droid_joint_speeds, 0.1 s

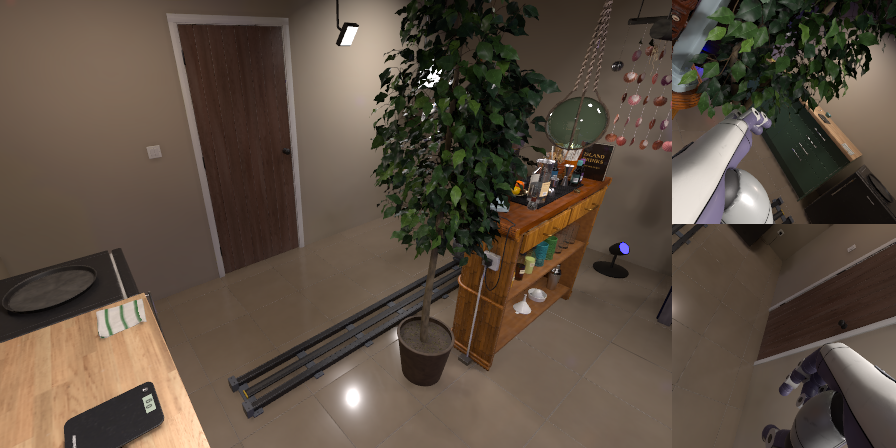R joints 131 39 -119 115 78 -63 50, 544 -148 1256, 12 -27 -96, 92 40 1, 20, tips 15 22 124, 15 72 126, 6 43 74, -10 41 65, -21 39 59. L joints 62 55 -59 92 -6 -88 165, 690 501 1255, 93 29 -20, 30 -95 -1, 96, tips 15 36 107, 21 -129 107, 4 -130 108, -12 -131 105, -31 -125 84. Torso joints 830. Base. Camera 1220 2796 1801, 2 -90 -44, -100 -2 -2

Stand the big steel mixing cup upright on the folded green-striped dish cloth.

[0.01, 0.03, 0.00, 0.03, 0.00, 0.00, 0.00, 0.78, 0.000, 0.000, 0.000, 0.000, 0.000, 0.000, 0.000, 0.000, 0.000, 0.000, 0.000, 0.000, 0.000, 0.000, 0.000, 0.00, 0.01, 0.00, 0.04, 0.00, -0.03, 0.00, 0.00, 0.000, 0.000, 0.000, 0.000, 0.000, 0.000, 0.000, 0.000, 0.000, 0.000, 0.000, 0.000, 0.000, 0.000, 0.000, 0.000, 0.005, 0.002, 0.00]
